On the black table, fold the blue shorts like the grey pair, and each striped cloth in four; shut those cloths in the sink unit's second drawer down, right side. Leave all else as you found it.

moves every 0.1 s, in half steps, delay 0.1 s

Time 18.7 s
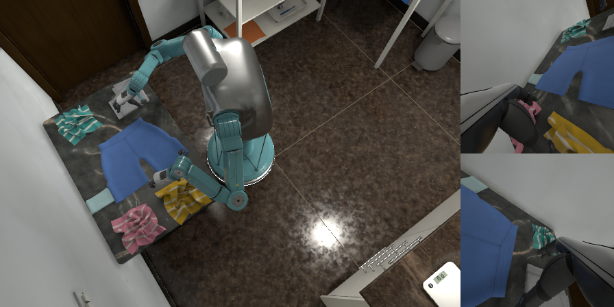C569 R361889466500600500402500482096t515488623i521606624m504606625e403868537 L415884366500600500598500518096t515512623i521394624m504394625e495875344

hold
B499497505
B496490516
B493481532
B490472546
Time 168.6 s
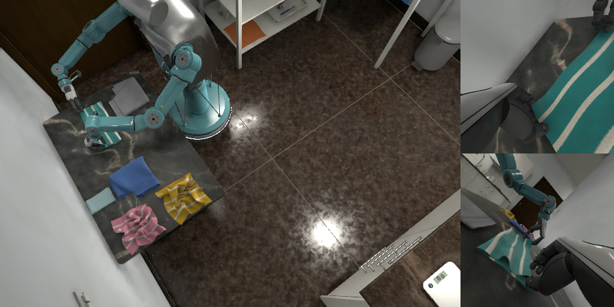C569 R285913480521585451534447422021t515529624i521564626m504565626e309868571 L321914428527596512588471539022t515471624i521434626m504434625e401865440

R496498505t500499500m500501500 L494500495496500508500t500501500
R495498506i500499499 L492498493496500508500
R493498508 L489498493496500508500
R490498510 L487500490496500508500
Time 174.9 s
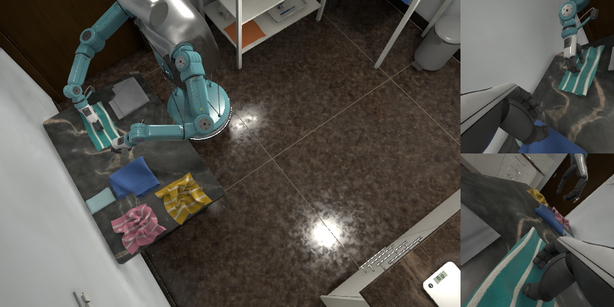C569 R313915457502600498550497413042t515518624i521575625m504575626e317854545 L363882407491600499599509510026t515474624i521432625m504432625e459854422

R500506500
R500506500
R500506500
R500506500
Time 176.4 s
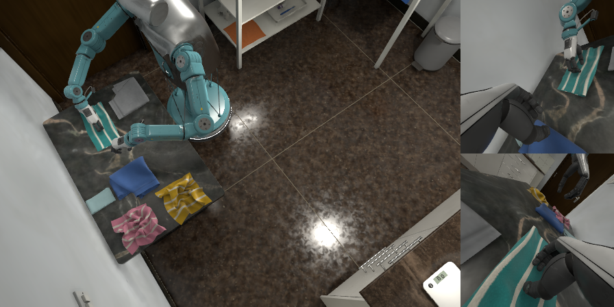C569 R313916457502600498550497413033t515522624i521571625m504569625e317854544 L363882407491600499599509510026t515474624i521432625m504432625e459854422

Rt500504500i500496500m500496500
Rt500505500i500496500m500496500
Rm500495500
Rt500505500i500496500
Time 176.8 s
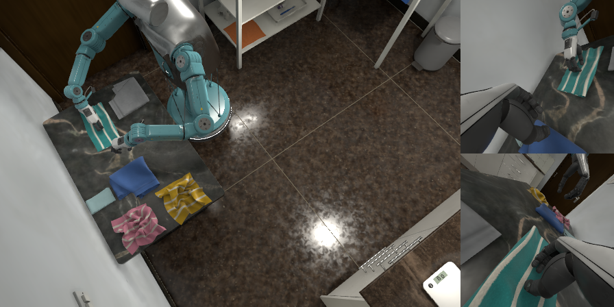C569 R313916457502600498550497413025t515526624i521566625m504564625e317854544 L363882407491600499599509510026t515474624i521432625m504432625e459854422

Rt500505500i500496500m500495500
Rt500505500m500495500
Rt500505500i500496500m500495500
Rt500505500i500496500m500495500
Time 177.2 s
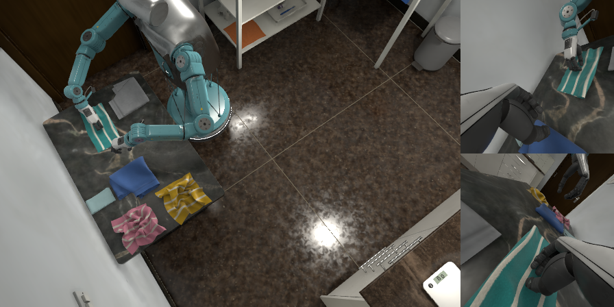C569 R313916457502600498550497413015t515530624i521562625m504558625e317854544 L363882407491600499599509510026t515474624i521432625m504432625e459854422

Rt500505500i500496500m500495500
Rt501505500i500496500m500495500
Rt501505500i500496500m500495500
R500508500t501506500i500496500m500495500
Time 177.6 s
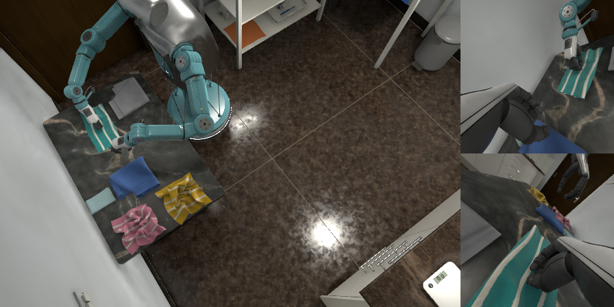C569 R313916457502600498550497413005t515535625i521557625m504552625e317854544 L363882407491600499599509510026t515474624i521432625m504432625e459854422

Rt500506500i500495500m500495500
R501506502500500500500t500506500i500495500
Rt500507500i500495500
Rt500507499i500495499
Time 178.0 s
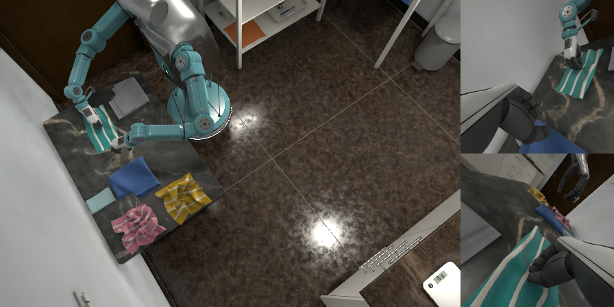C569 R313916457502600498550497413000t515540625i521552626m504548626e317854544 L363882407491600499599509510026t515474624i521432625m504432625e459854422

R500508500t501505498i500497499m500498499
Rt501512496i499492497m500497498
Rt501515495i499491497m500495497
R501506502t501516495i499490496
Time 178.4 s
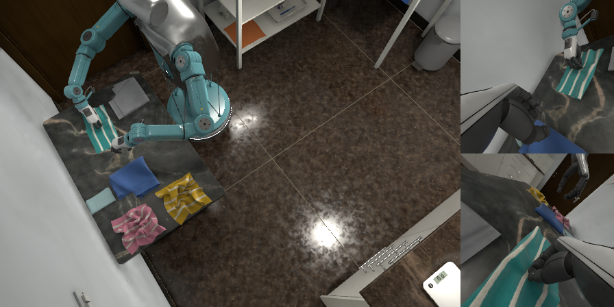C569 R313916457501600497550497413000t515542625i521550625m504547626e317854544 L363882407491600499599509510026t515474624i521432625m504432625e459854422

hold
hold
R500508500
hold
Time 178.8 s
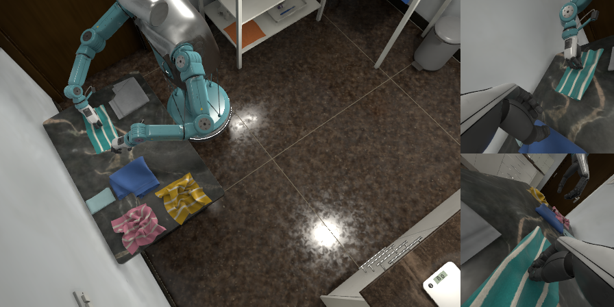C569 R313916457502600497550497413000t514544625i522550626m503547625e317854545 L363882407491600499599509510026t515474624i521432625m504432625e459854422

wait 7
R501506502
hold
hold
hold
